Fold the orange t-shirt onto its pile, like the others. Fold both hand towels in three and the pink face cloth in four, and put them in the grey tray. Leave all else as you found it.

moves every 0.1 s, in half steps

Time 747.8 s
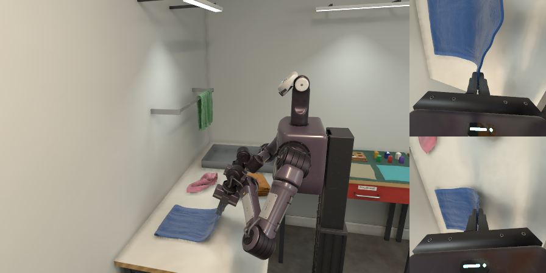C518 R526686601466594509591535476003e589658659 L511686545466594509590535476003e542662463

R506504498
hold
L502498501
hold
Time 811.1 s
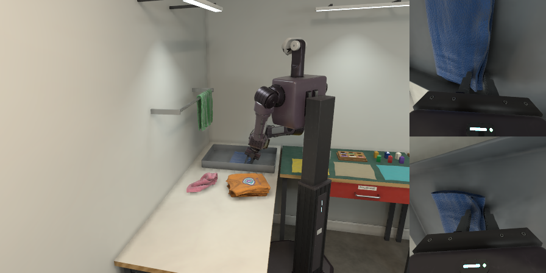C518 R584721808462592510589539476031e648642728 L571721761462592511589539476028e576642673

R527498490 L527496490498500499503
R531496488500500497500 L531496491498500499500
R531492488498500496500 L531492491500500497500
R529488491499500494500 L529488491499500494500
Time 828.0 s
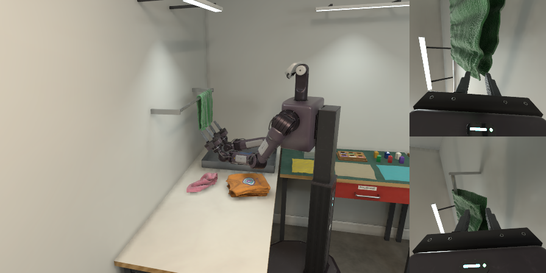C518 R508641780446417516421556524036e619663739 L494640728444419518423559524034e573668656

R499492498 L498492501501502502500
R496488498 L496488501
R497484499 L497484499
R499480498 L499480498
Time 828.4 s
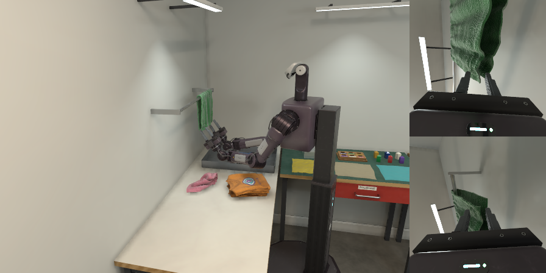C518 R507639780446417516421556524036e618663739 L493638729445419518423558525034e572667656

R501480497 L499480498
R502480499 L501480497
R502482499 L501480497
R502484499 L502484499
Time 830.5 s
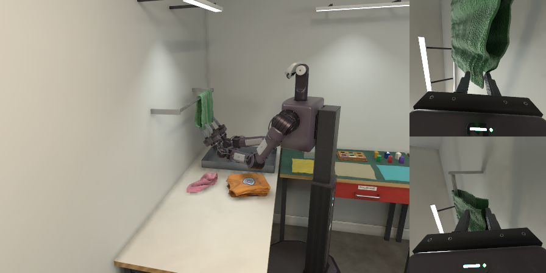C518 R506634781446417516421556524036e619663738 L492633729445419518423558525034e570668654

hold
hold
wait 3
R505498497500502500491 L503498498500500500493
R505498497500502500482 L503498498500500500484
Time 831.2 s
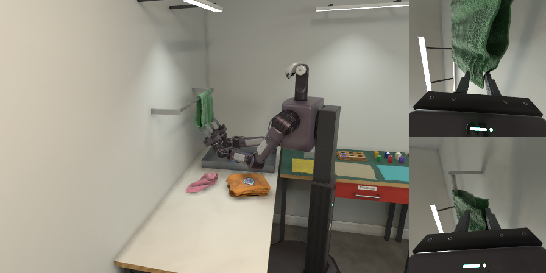C518 R506634780447417517421556524036e619663738 L492633729445419518423558525034e570668654

L505498497
R503498498500500500474 L505498497500500500475
hold
R503498498500500500475 L503498498499500498493
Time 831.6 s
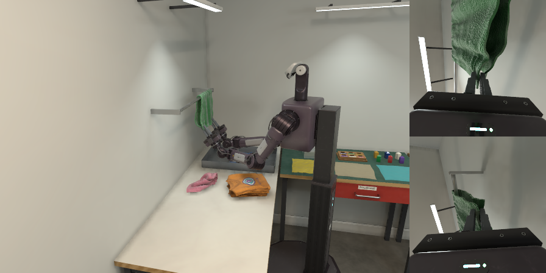C518 R506634780446417517421556524004e619663738 L492633729444419518423559525004e570668653

R506500498
L505498497
hold
hold
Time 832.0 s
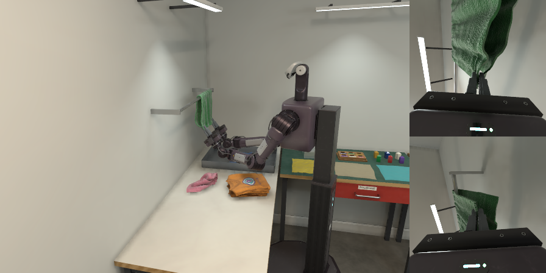C518 R507635780446417517421556524003e619664738 L493633729444419518423559525004e570668652

hold
L501498497
hold
hold
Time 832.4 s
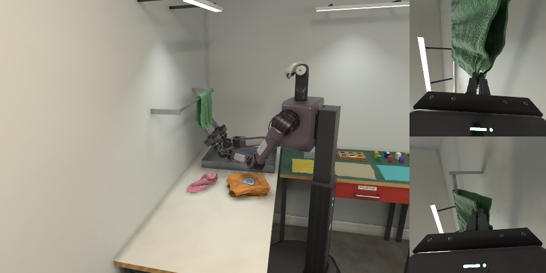C518 R507635780446417517421556524003e619664738 L493633729444419518423559525004e570668652

L503498498
hold
hold
hold
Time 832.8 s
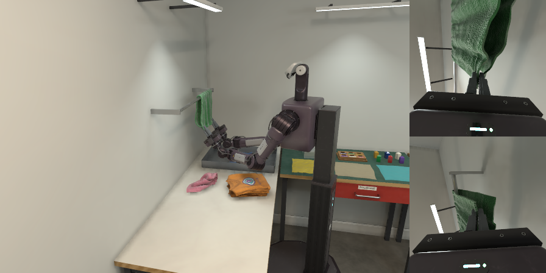C518 R507635780446417517421556524003e619664738 L493633729444419518423559525004e570668652

hold
hold
hold
hold
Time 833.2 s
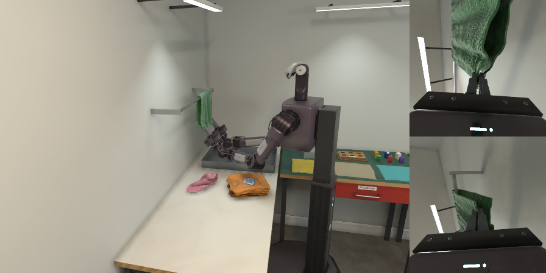C518 R507635780446417517421556524003e619664738 L493633729444419518423559525004e570668652

hold
hold
hold
hold
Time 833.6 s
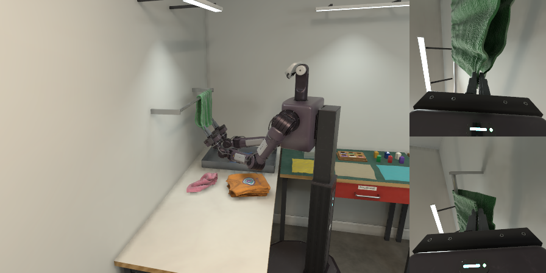C518 R507635780446417517421556524003e619664738 L493633729444419518423559525004e570668652

hold
hold
hold
R505496497 L503496498
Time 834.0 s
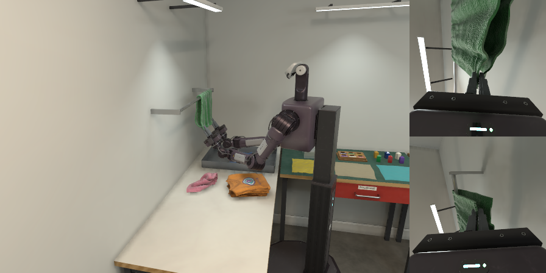C518 R507635780446417517421556524003e619664738 L493633729444419518423559525004e570668652

R514492496499500496500 L511494495501500497500
R526484492498500489500 L521488491499500491500
R539470486496502486500 L528476488497500488500
R546456482495502482500 L533462488496500486500
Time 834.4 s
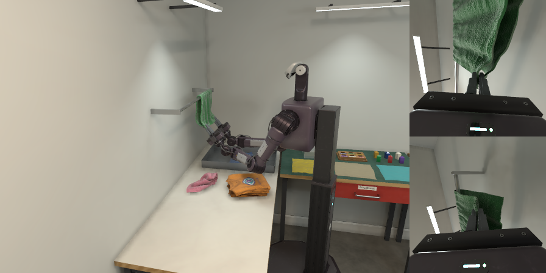C518 R513630779439423519426564524003e628670733 L497630727438424520428565524004e570671646

R542448484494504480500 L528454488495502484500
R537444487492506481500e532518455 L523448492493506483500
R531442489493508483500e523512463 L520444494493508483500
R527440490495508484500e524510486 L516440492495508484500
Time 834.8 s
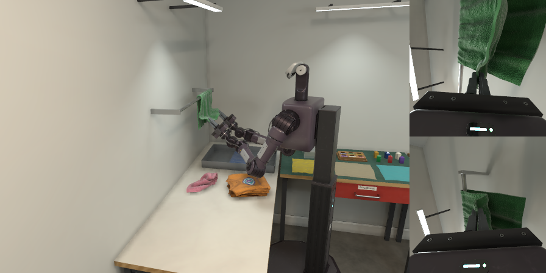C518 R520618776430433526438575523003e637676723 L502618726430434526438575523004e568672636

R526440488493508483500e519506492 L512440492493508483500
R524438486491508479500e509504485 L508438494492508481500
R523440485490508478500e504502495 L505438489490508478500
R522440483489510476500e498500504 L503440486489510476500
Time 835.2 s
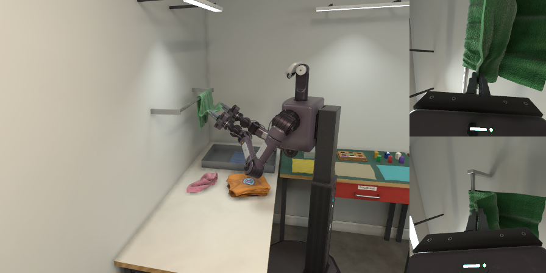C518 R525605773423447534452585522003e641677721 L503605724422448535452585521004e564670632

R519442482488510474500e488496515 L501440487489510476500
R518442481488510474500e474490515 L499442488489510476500
R517444482487510473500e459484522 L499444488488510474500
R516446485486510471500e447476535 L501446487484508472500
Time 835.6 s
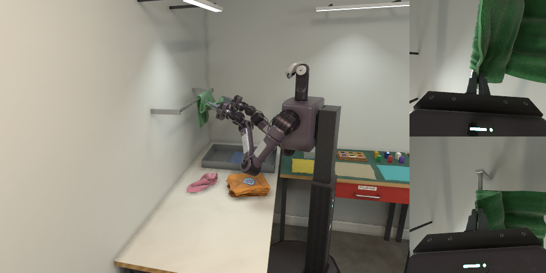C518 R529592769417467545471594516003e636675725 L503592721417467545471595516004e560668635

R516450487484508472500e433464537 L499450488484508472500
R515454490482508473500e417452526 L499454491484506472500
R512460490484508472500e408436535 L499460491484506472500
R512464490484506472500e405418546 L502464492485506474500
